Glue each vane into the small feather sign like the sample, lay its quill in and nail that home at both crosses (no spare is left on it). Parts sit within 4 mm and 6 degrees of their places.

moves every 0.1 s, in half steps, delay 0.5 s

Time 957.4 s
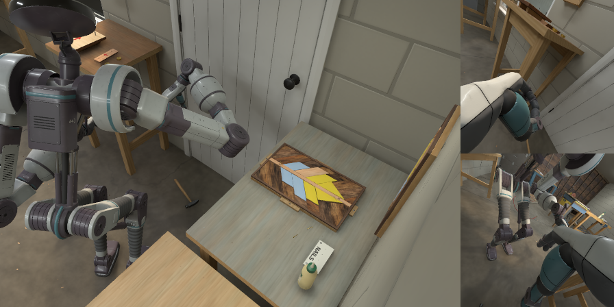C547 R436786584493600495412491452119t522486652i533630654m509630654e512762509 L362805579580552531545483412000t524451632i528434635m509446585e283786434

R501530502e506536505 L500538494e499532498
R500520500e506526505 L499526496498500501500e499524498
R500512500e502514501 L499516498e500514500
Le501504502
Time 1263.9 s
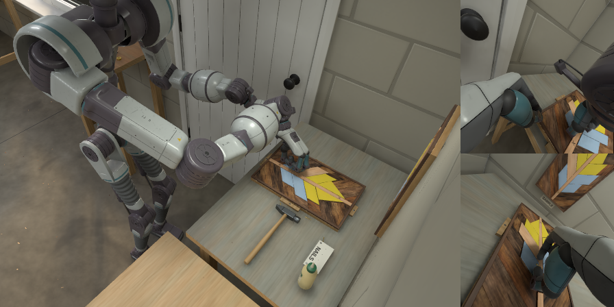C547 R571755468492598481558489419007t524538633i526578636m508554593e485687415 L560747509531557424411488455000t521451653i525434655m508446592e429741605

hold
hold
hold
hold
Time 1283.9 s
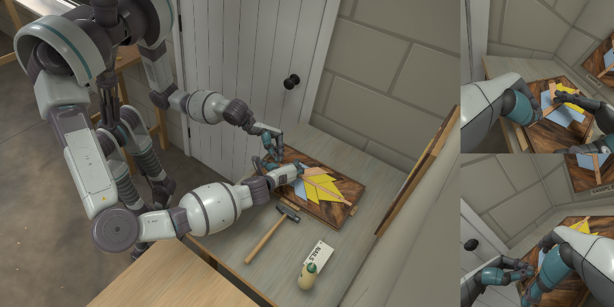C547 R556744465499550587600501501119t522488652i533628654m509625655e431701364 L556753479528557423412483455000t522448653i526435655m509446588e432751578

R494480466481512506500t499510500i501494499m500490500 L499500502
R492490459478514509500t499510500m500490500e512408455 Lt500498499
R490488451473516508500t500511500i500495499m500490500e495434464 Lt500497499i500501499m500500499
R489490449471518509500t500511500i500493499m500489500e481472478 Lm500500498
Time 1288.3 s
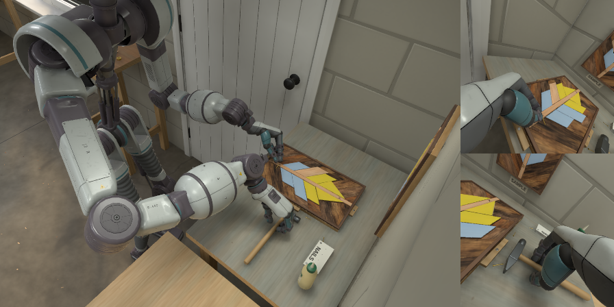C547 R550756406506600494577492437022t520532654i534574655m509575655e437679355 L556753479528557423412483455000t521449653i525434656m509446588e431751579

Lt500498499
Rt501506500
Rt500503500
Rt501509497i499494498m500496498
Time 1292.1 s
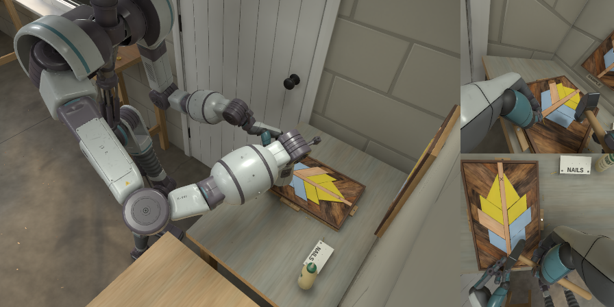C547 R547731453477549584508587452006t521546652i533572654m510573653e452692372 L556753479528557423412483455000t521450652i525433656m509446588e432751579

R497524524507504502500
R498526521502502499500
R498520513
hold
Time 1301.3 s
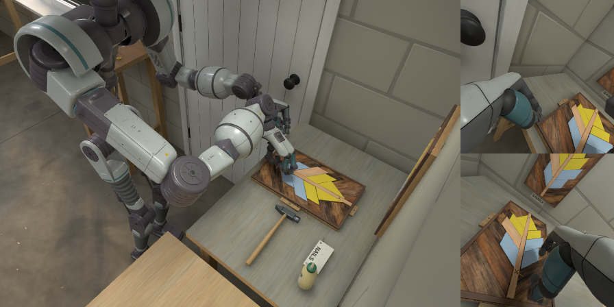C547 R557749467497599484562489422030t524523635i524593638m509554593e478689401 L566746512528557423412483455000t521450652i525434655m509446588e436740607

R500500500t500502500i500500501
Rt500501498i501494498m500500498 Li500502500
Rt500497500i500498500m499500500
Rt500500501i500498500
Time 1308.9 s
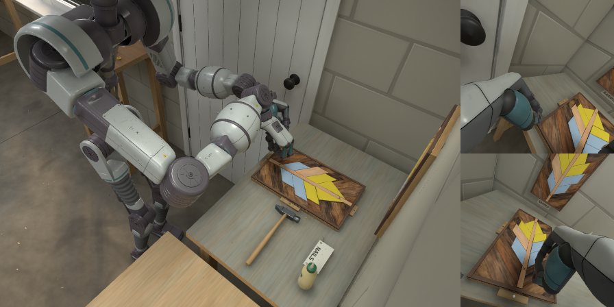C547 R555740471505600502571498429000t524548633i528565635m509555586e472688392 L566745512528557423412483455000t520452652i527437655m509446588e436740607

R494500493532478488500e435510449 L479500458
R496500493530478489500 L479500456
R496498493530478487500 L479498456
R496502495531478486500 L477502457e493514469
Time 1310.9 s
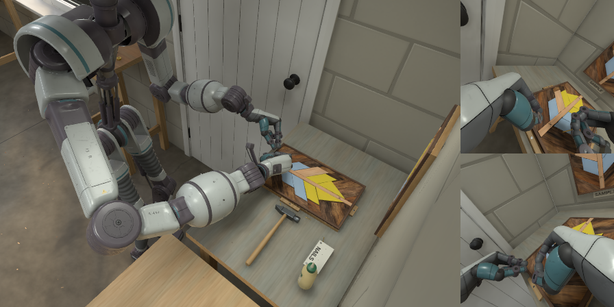C547 R551738470499551586600501501000t524548633i528565635m509554588e434689359 L555746491528557423412483455000t520453652i527437655m509446588e431748589

hold
R504502501493498498500
R509504503482496495500
R515506508474492491500 L503504495
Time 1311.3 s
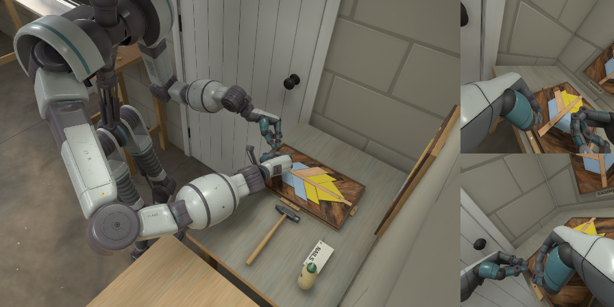C547 R551738470498550586600501501000t524548633i528565635m509554588e434690359 L555745491528557423412483455000t520453652i527437655m509446588e431748589

R515508510468490491500e548446500 L503510491
R515512510466490491500e545454505 L502514487
R518506505466492489500e538468509 L502510487
R515510508466492489500 L502510487
R515510508466490489500 L502512487
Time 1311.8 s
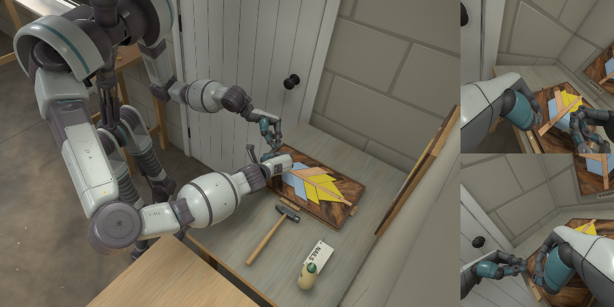C547 R553739471498557582600498503000t524548633i528565635m509554588e439684359 L555745490528557423412484455000t520453652i527437655m509446588e431748588

R514508511468490491500 L504510486
R513510509471492492500 L504510486
R509512508479496494500 L502510487
R506510507488498495500 L502512487
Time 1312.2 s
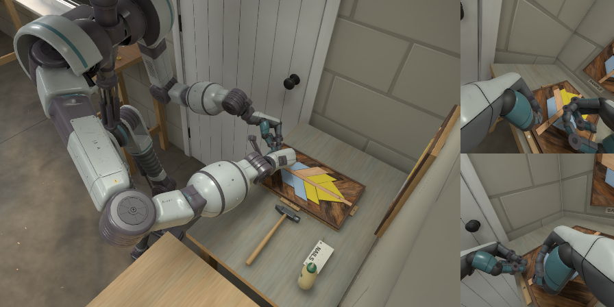C547 R556742472498576566599492511000t524548633i528565635m509554588e447677361 L555748488528557423412483455000t520453652i527437655m509446588e431749586

R501516504493498498500 L502512487
R501518504 L502510487
R501514504 L502506491
hold
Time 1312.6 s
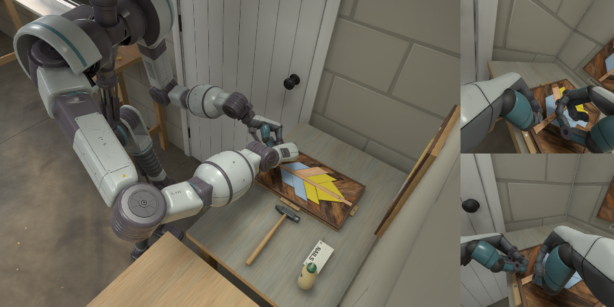C547 R559745473501588547597489520000t524548633i528565635m509554588e452677364 L556750485528557423412483455000t520453652i527437655m509446588e431750583

hold
R498500501
hold
hold
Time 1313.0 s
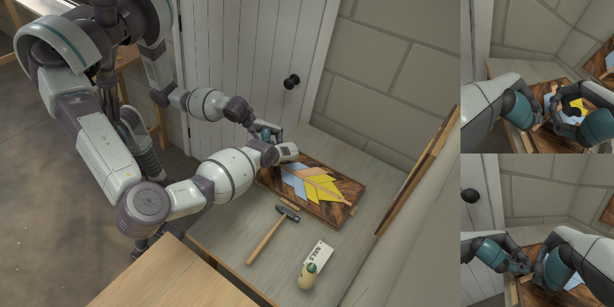C547 R560748474501590544597488521000t524548633i528565635m509554588e453679365 L557753482528557423412483455000t520453652i527437655m509446588e431751580

R500500500490500495500
R499502502478498490500
R497500505473498487500
R499500504473498487500
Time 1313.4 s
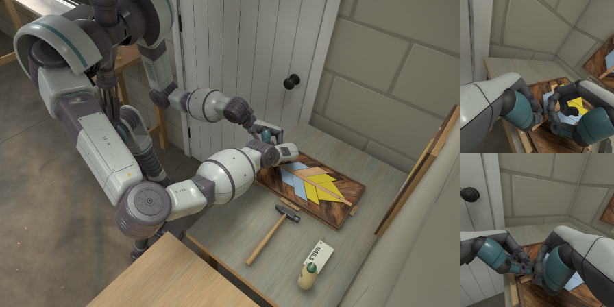C547 R560748474501590544597488521000t524548633i528565635m509554588e453679366 L557753482528557423412483455000t520453652i527437655m509446588e431751580

R499500502473498487500e509504508
R501500502473498485500
R499500502475498485500
R499502502476498488500
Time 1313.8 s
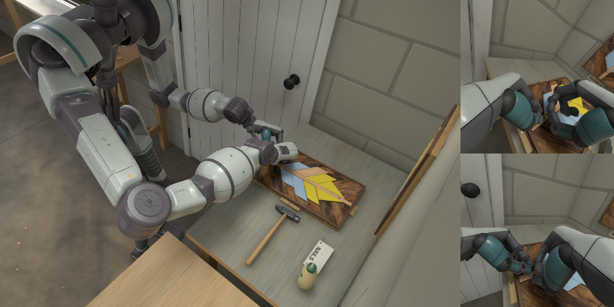C547 R560749474506594535596486523000t524548633i528565635m509554588e453681367 L557753482528557423412483455000t520453652i527437655m509446588e431751580

R499502502483500492500
hold
R500502500500500500500
R499500498
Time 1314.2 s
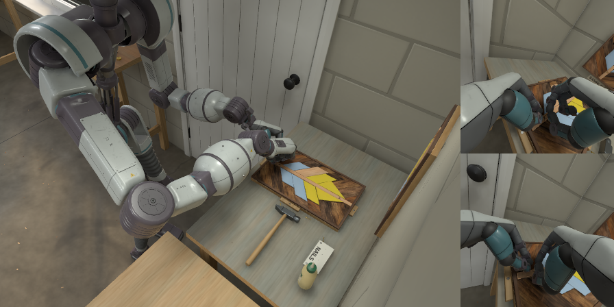C547 R560749473516597516594480528000t524548633i528565635m509554588e455682369 L557753482528557423412483455000t520453652i527437655m509446588e431751580

R499500498
hold
R500504500
R500506500
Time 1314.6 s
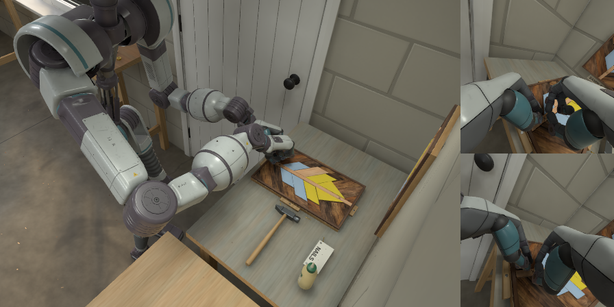C547 R560749473520598507593479530000t524548633i528565635m509554588e456683370 L557753482528557423412483455000t520453652i527437655m509446588e431751580

hold
hold
hold
R500498500494492502500
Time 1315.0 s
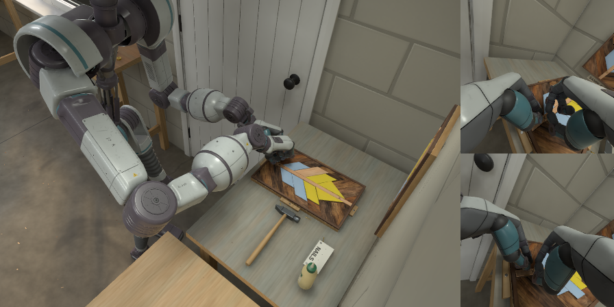C547 R560749473520598507593479530000t524548633i528565635m509554588e456683370 L557753482528557423412483455000t520453652i527437655m509446588e431751580

R501498502488482502500e525458499
R502496501484480503500 L501500498501500502500
R502500501485480505500 L500502494500500506500
R501500504488484503500 L502502491500500506500
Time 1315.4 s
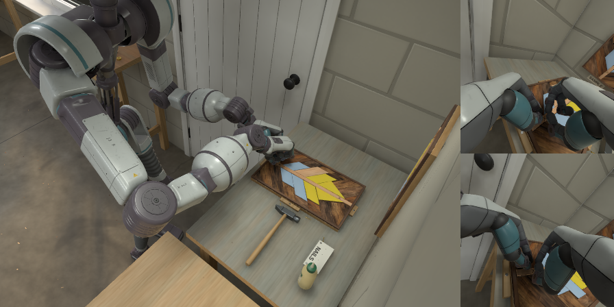C547 R560750473520598507593479530000t524548633i528565635m509554588e455684370 L557753482528557423412483455000t520453652i527437655m509446588e431751580

R501500502492488502500 L502500491499500504500
L502500493499500504500e515500502
L500500494499500504500e515500502
R500502500 L500502494499502504500e512500498
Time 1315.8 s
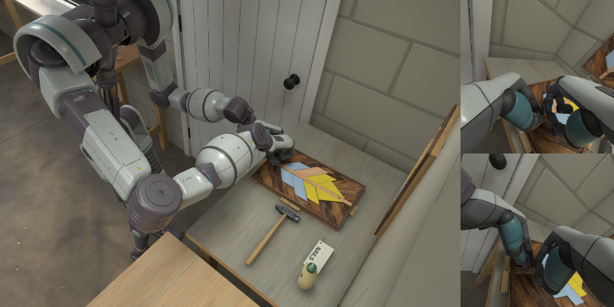C547 R560750473518598500588484544000t524548633i528565635m509554588e461675370 L557753481527558423412482455000t520453652i527437655m509446588e432751580

L500500494499502504500
hold
hold
hold
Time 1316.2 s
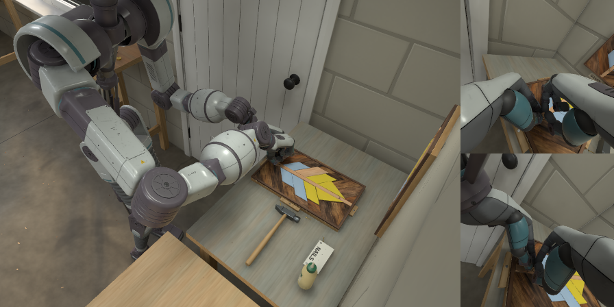C547 R560750473517598497586487549000t524548633i528565635m509554588e463672371 L557753480525558423413478455000t520453652i527437655m509446588e435751579

hold
R501502502
L501500498
hold
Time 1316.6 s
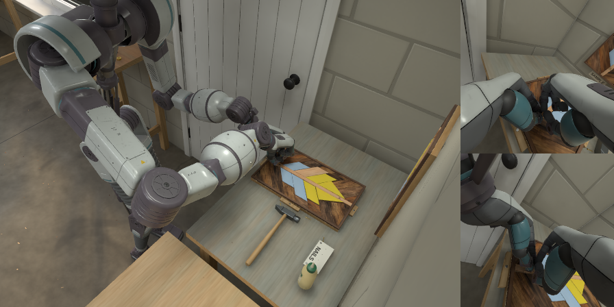C547 R560750473517599497586487549000t524548633i528565635m509554588e463672371 L557753479523558422413477456000t520453652i527437655m509446588e436751578

hold
hold
hold
Rt501499500i500502500m500500501
Rt501496500i499507500m500500503
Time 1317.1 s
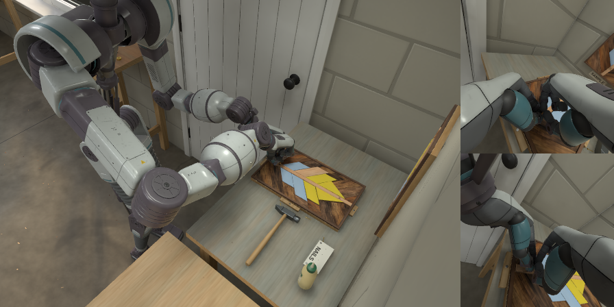C547 R560750473517599497586487549000t524548633i528565635m509554588e463672371 L557753479524558422413477456000t520453652i527437655m509446588e436751578

Rt500494500i498510500
Ri498509501m500500503
Ri499508501m500500502
Ri499506501m500500502
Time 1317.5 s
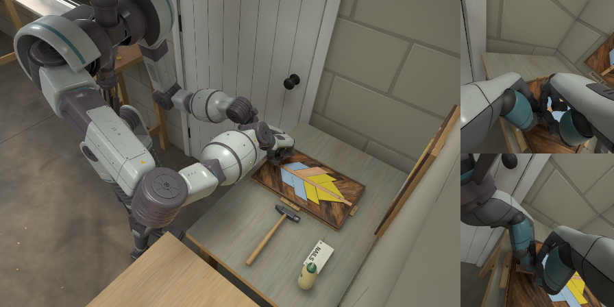C547 R560750473517599497586487549000t524548633i528565635m509554588e463672371 L557753479524558422413477456000t520453652i527437655m509446588e436751578

Ri499505502
hold
hold
R500498500i500501501
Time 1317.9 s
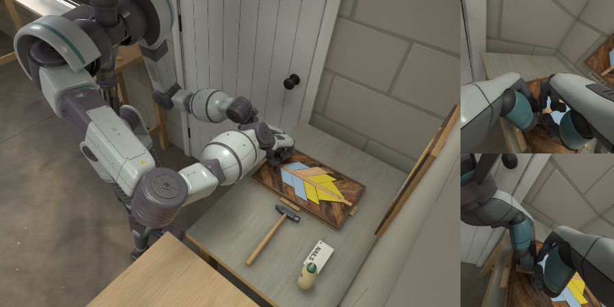C547 R560750473517599497586487549001t524542633i527574634m509554592e463672371 L557753479524558422413477456000t520452652i527436655m509446588e436751578

R500494500
R499488498i500500501
R500482494i500499500
R504476484i500498499
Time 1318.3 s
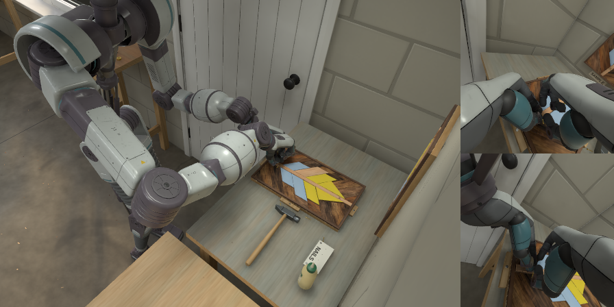C547 R560750473517599497586487549003t524542633i526577635m509554593e463672371 L557753479524558422413477456000t520452652i527436655m509446588e436751578

R505474475i500498499
R504472463e489466478
R504474457i500499500e487464477
R504482470
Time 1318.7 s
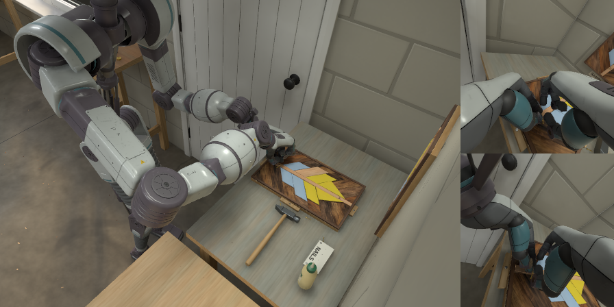C547 R560747473517599497586487549004t524542633i526577636m509554593e463671370 L557753479524558422413477456000t520452652i527437655m509446588e436751578

hold
hold
hold
hold
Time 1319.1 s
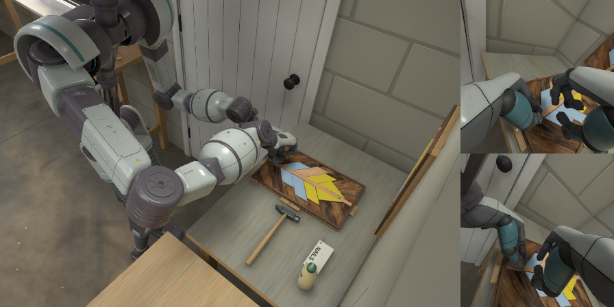C547 R561742466517598497586486549003t524542633i526576635m509554593e461664366 L557753479524558422413477456000t520452652i527437655m509446588e436751578

hold
L499492504
L498486509
L499482517
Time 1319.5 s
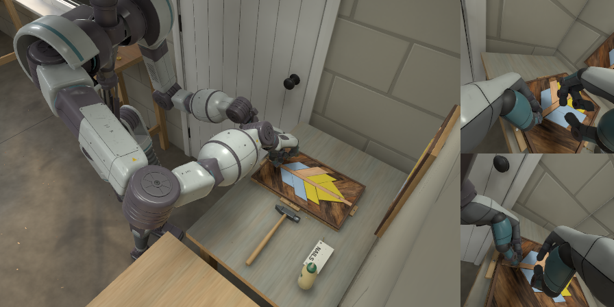C547 R561741465517599497586487549003t524542633i526575636m509554593e460664365 L557753479523558422413477456000t520452652i527437655m509446588e436751578

L497484526i500496501
L497482532
L496482537
L496482535
L496484528
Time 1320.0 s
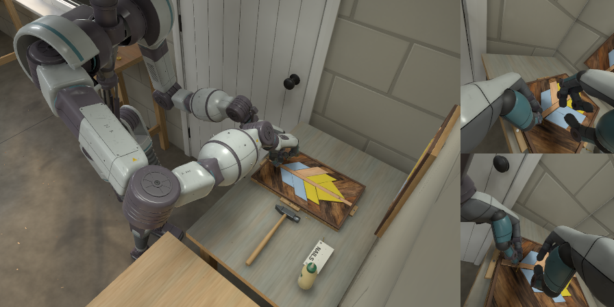C547 R561741465517599497586487549003t524542633i526575636m509554593e460663365 L557751480524558422413477456000t520452652i527437655m509446588e436751580

L499490517i499497500
hold
hold
hold
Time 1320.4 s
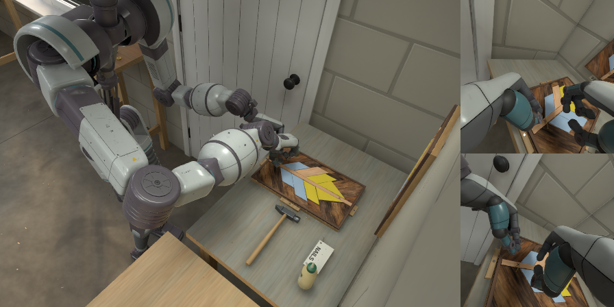C547 R561741465517599497586487549003t524542633i526575636m509554593e460664365 L556747487524558422413477456000t520452652i527436655m509446588e435749586

R507494494497490497500t501497501i500503500 L499500511e498496513
R514486490496480495500 L498500521e495492525
R521478485494472495500t500497500 L497500526e493490525
R522478483494468493500 L497500524e492492521
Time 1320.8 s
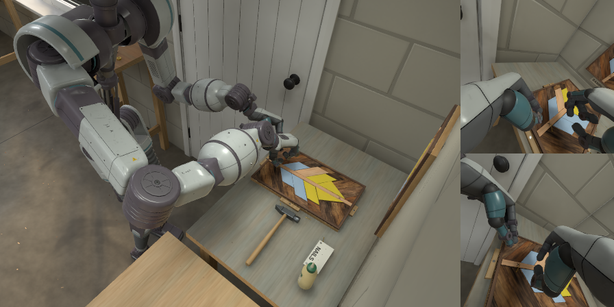C547 R561741465517599497586487549003t524542633i526575636m509554593e460664365 L556745490523558422413477456000t520452652i526436655m509446588e435748587

R524476482496464493500 L498500515e496496514
R522480483496464493500 Le497498505
R523478485494468493500
R519480486494470495500e525424520
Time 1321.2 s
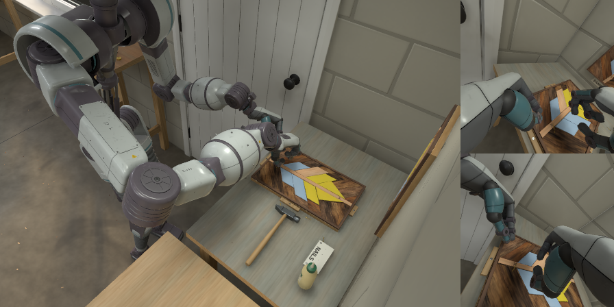C547 R564739463520598497579486560007t524539634i526578636m509554593e461657364 L555745493524558422413477456000t520452652i526436655m509446588e434747591

R514488490494472495500e511472509
R512490492496472493500
R508490493496470493500
R504498493494466493500 L499500498
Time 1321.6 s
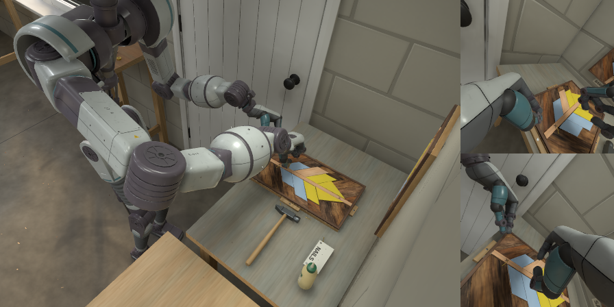C547 R569733460527596498560485579007t524538633i526578636m509554593e466639366 L555745495524558422413477456000t520452652i526436655m509446588e433746593

R502502499496464493500e488570495
R499506502500464492500
R493512506501464489500
R487520512501464489500
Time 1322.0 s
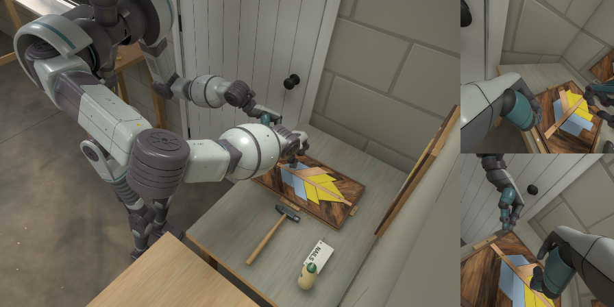C547 R572731458531595501541486590007t524538633i526578636m509554593e466640366 L555745495524558422413477456000t520452652i526436655m509446588e433746593

R480528518501466489500
R473538523502466491500e495552512
R470542526500464492500
R469540528499464490500
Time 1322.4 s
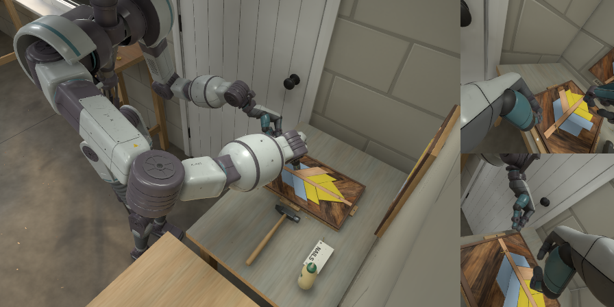C547 R571732459536593509514485598007t524538633i526578636m509554593e463655365 L555746495523559422413477456000t520452652i526436655m509446588e433747593

R469542528502466491500
R468542526502466491500
R470540526502468491500e504532520
R477532519500474494500e507520517
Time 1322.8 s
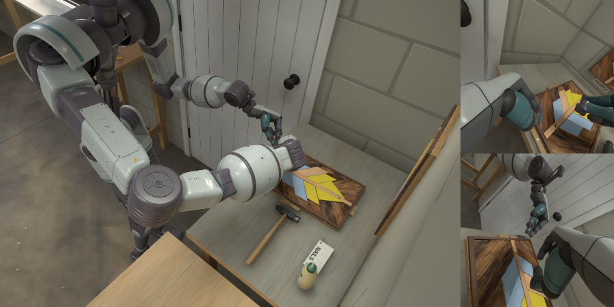C547 R566739463539590519487484598007t524538633i526578636m509554593e462667368 L555745495523559422413477456000t520452652i526436655m509446588e433747593

R485522513499482496500
hold
R499502502500498500500
hold
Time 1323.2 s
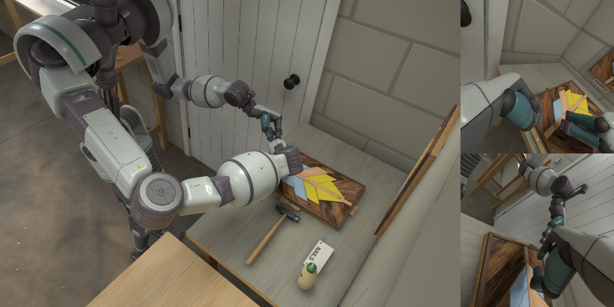C547 R559748470539587530462485591007t524538633i526578636m509554593e461677371 L555745495524559422413477456000t520452652i526436655m509446588e433747593

hold
hold
R500508500
R500518500
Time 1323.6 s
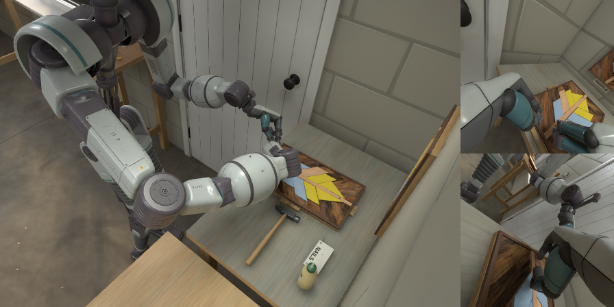C547 R557750471538586533454486588007t524538633i526578636m509554593e462679373 L555745495524558422413477456000t520452652i526436655m509446588e433747593

R500520500
R501512498
R499506498
hold
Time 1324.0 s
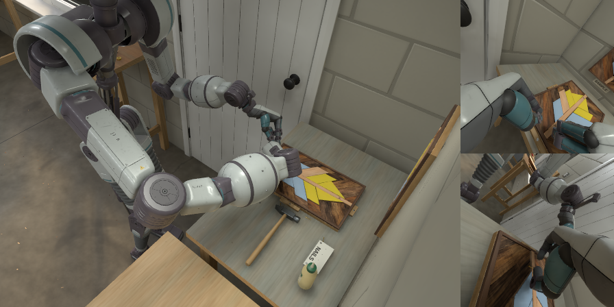C547 R557751471538586533455486588007t524538633i526578636m509554593e462679373 L555745495524558422413477456000t520452652i526436655m509446588e433746593

hold
hold
Rt500505500i500496500
Rt500506500i500495500
